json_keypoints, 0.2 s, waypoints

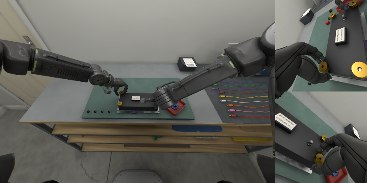R 454 -98 92, -1 0 -100, 99 -16 0, 33, tips 13 17 104, 20 62 105, 5 62 105, -8 35 53, -18 34 47. L 533 97 90, 1 0 -100, -61 79 0, 32, tips 13 -17 105, 20 -60 105, 6 -62 105, -8 -34 51, -18 -33 47. Base. Head 0 49. Camera 132 1 558, 66 0 -75, 0 -100 0
{"right": {"points": [454.6, -98.0, 212.2, 428.0, -94.3, 92.3, 479.9, -102.7, 92.1], "thumb": [12.9, 17.0, 104.4], "index": [20.1, 62.3, 105.1], "middle": [5.0, 62.0, 105.3], "ring": [-8.2, 34.7, 53.0], "little": [-18.5, 33.7, 47.3]}, "left": {"points": [531.8, 96.3, 209.8, 517.3, 117.3, 89.7, 548.7, 76.3, 89.8], "thumb": [12.6, -16.8, 104.5], "index": [20.0, -60.3, 105.0], "middle": [5.7, -61.8, 105.5], "ring": [-8.3, -33.6, 51.0], "little": [-18.3, -33.1, 46.6]}, "base": [0.0, 0.0, 0.000], "head": [0.001, 0.850]}

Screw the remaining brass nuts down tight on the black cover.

{"right": {"points": [454.8, -101.7, 211.6, 428.0, -103.1, 91.7, 480.1, -99.2, 91.4], "thumb": [12.6, 17.3, 104.4], "index": [20.1, 62.0, 105.1], "middle": [4.9, 61.8, 105.4], "ring": [-8.2, 34.7, 55.0], "little": [-18.5, 33.6, 48.3]}, "left": {"points": [531.4, 96.4, 210.4, 511.4, 112.6, 90.4, 551.4, 79.5, 90.4], "thumb": [12.5, -16.3, 104.6], "index": [20.0, -61.1, 105.8], "middle": [5.7, -62.0, 105.5], "ring": [-8.2, -34.4, 54.0], "little": [-18.1, -33.1, 47.4]}, "base": [0.0, -0.1, 0.000], "head": [0.000, 0.850]}
